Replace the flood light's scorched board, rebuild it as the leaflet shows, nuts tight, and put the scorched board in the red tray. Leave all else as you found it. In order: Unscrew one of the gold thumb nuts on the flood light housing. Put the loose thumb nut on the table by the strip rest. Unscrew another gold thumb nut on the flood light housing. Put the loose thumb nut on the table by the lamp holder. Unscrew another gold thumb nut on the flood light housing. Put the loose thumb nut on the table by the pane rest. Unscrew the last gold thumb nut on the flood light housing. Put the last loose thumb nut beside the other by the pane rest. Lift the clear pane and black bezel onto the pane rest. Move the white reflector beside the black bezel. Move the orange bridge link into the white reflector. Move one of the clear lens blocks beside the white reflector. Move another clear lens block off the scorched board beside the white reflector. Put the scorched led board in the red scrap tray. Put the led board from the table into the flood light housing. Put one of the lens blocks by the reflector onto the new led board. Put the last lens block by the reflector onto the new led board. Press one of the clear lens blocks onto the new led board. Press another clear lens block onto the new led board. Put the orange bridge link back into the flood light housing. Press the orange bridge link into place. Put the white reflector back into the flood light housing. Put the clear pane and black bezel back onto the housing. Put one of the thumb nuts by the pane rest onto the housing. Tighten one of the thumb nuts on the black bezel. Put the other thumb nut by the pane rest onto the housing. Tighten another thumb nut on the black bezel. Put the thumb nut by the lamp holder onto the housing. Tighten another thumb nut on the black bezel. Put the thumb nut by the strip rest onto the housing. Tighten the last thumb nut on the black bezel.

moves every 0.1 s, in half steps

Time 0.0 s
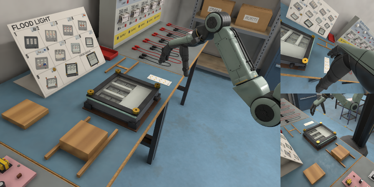C535 R552613469500600500431500572115t519487648i527625649m505626650r484626645e620602393

hold
B501500505
B504500517
B507500532
R496502499 B510500543
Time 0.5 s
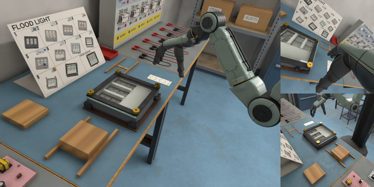C535 R543613463500600500426500567115t519487648i527625649m505626650r484626645e617602392

B511500547
B510500544
B507500534
B504500518
R504498501
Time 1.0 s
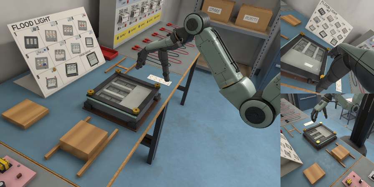C535 R528613452500600500418500558115t519487648i527625649m505626650r484626645e609602390

hold
hold
hold
hold
hold
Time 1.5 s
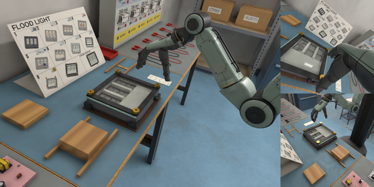C535 R528613452500600500418500558115t519487648i527625649m505626650r484626645e610602391

Ri498500500m500490500r500497500
Ri496500500m500464493r500471500
Ri494500499m501438468r501436480
Ri494500499m502444451r502433450
Rm504469452r503459443
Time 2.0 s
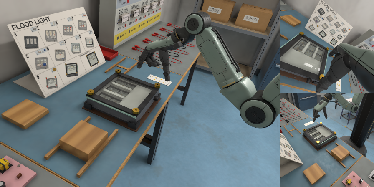C535 R528613453500600500418500558085t519487647i520625648m507557608r485553608e610602391

Rm502491478r501487463
Rm500497492r501498486
Rm500500495r500500493
Rr500501495
hold
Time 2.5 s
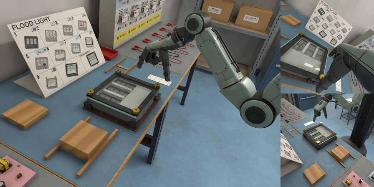C535 R528613453500600500418500558083t520487647i519625648m508553589r486548580e610602391

hold
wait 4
R518514504500506500500t500503501i500490502
R534528510500512500500t500507501i500487502
R538530511500512500500t500509501i500486501
R534524510500510500500t500510500i500489500
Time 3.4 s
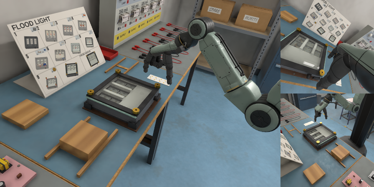C535 R534618454500600500422500563069t520494649i519611650m508553589r486548580e614603387

R520516505t500510500i500490500
Rt500510500i500490500
Rt500510500i500490500
Rt500511500i500489500
Rt500511500i500489500
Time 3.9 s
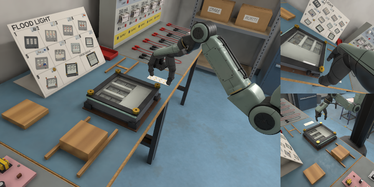C535 R536620455500600500424500565044t520510649i519594650m508553589r486548580e616604386

Rt500511500i501489500
Rt500510500i501490500
Rt500510500i500495500
Rt500510500i500496500
Rt500503499i500494499r500500499
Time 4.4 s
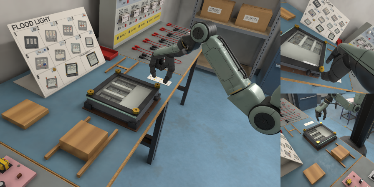C535 R536620455500600500424500565022t520527649i520582650m508553589r486548580e616604386

Rt501517496i503479495m500500497r500500497
Rt500501500i500501500m500500501r501500500
R500510500t500501501i499506501m500500501r500500501
R499528498i498510502m500500502
R499538498
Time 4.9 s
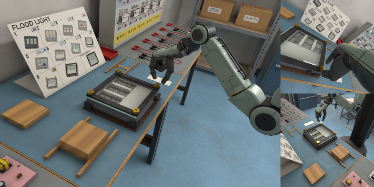C535 R536623455500600500424500565014t520532648i521579650m508553589r486548580e617604385

R498536501
R508526500
R526512497
R525502491
R502500483
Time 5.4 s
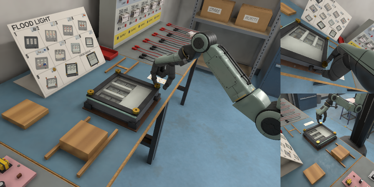C535 R539628454500600500424500565017t520533649i519586651m508553590r486549580e621605382

R487502473i501493499
R487502460i502490499
R485502467i502489499
R474500494i502487498
R469498525i500494499
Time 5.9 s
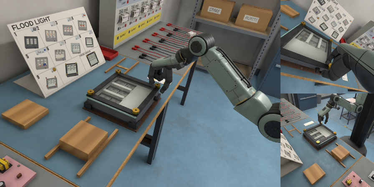C535 R536628448500600500424500565014t520532649i521578650m508553590r486549580e620605381

R476498542i499502500
R495500543i499504501
R515500533
R521498534t495504499
R517500541t492506499i500501500
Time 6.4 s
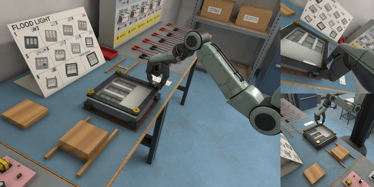C535 R534628457500600499424501565022t525525650i521579650m508553590r486549580e616604386

R517500533t492510498
R526500506t496512498
R531500475t500504499
R521498455t502499501
R505498455
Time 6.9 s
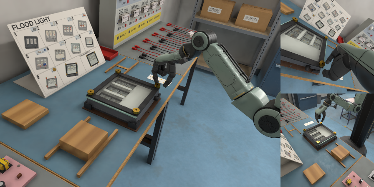C535 R540628458500600500424500565012t517535648i521579650m508553590r486549580e620605383

R486502469
R477504467t501499500
R485502458i501492499
R486500469i501490499
R474500496i501489498
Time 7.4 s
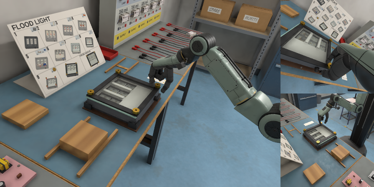C535 R536628448500600500424500565015t520533649i520581651m508553590r486549580e622605380

R469500525i500495499
R478500543i500501500
R495500543i500503501
R515500533
R521498534t496504499
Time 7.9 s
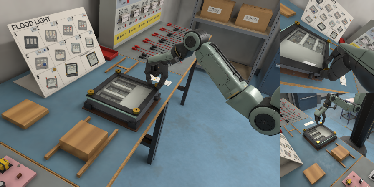C535 R533628456500600499424501565019t525528650i521579650m508553590r486549580e616604386

R515500542t492506499
R515500533t492510498
R526500506t496513498
R531500475t500505499
R524498457t502499500
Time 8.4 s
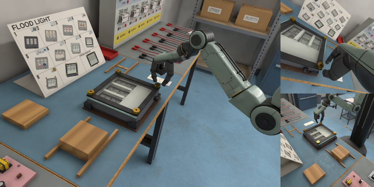C535 R539628460500600500424500565011t517535648i521579650m508553590r486549580e619604385

R505498455
R485502467
R477504467i501496499
R485502458i501492498
R486500469i501490498
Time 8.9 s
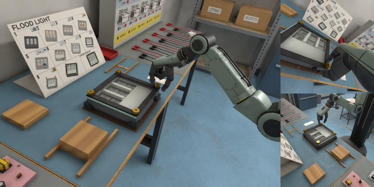C535 R537628449500600500424500565017t519533648i520586651m508553590r486549580e622605380

R474500496i501489498
R469500525i501495499
R476500543i500501500
R495500543i499503501
R515500533
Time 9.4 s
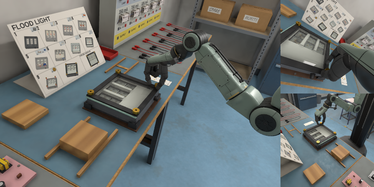C535 R532628455500600499424501565017t523529649i521578650m508553590r486549580e616604385

R521500524
Rt493506499
R503500510t493509499
Rt494510499
Rt496512498
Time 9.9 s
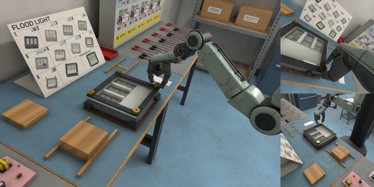C535 R535628457500600499424501565021t518526650i520579650m508553590r486549580e617604386

Rt499513498
R497500503t501513498
Rt502513498
R496500507t503513497
R497500521t504514497
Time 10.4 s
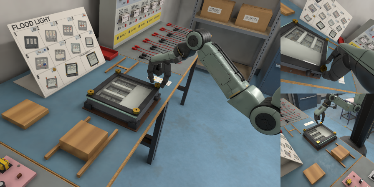C535 R535628458500600500424501565018t515529649i520579650m508553590r486549580e617604386

R503498528t505514497
R519498509t506513498
R530500482t506507499
R527500462t503501500
R512498458t501494501
